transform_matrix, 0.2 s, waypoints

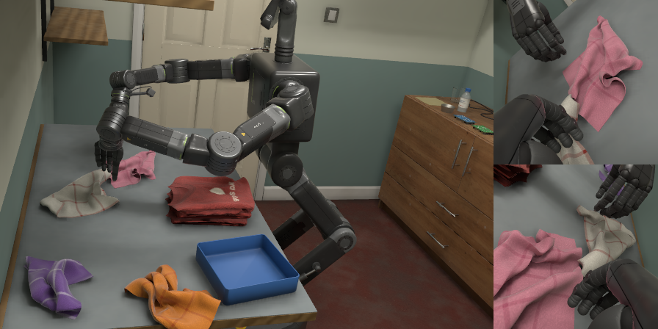R 544 -39 73, 0 0 -100, 21 98 0, 33, tips 15 22 124, 21 71 125, 4 70 125, -12 72 121, -27 74 110. L 565 224 87, 0 -1 -100, -5 100 -1, 40, tips 15 -19 124, 21 -74 125, 4 -75 125, -13 -75 122, -28 -77 109. Base. Camera 600 1678 784, -27 -88 -40, -96 23 13
right matrix: -0.977 0.213 -0.003 0.544 0.213 0.977 -0.001 -0.039 0.003 -0.001 -1.000 0.073; gripper: 0.033; thumb: 0.015 0.022 0.124; index: 0.021 0.071 0.125; middle: 0.004 0.070 0.125; ring: -0.012 0.072 0.121; little: -0.027 0.074 0.110
left matrix: -0.999 -0.051 -0.003 0.565 -0.051 0.999 -0.009 0.224 0.003 -0.008 -1.000 0.087; gripper: 0.040; thumb: 0.015 -0.019 0.124; index: 0.021 -0.074 0.125; middle: 0.004 -0.075 0.125; ring: -0.013 -0.075 0.122; little: -0.028 -0.077 0.109
base: 0.000 0.000 0.000

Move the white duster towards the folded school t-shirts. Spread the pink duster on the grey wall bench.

right matrix: -0.996 0.084 0.004 0.555 0.084 0.996 0.001 -0.024 -0.004 0.002 -1.000 0.065; ring: -0.012 0.071 0.121
left matrix: -0.998 -0.056 0.001 0.573 -0.056 0.998 -0.006 0.248 0.000 -0.006 -1.000 0.080
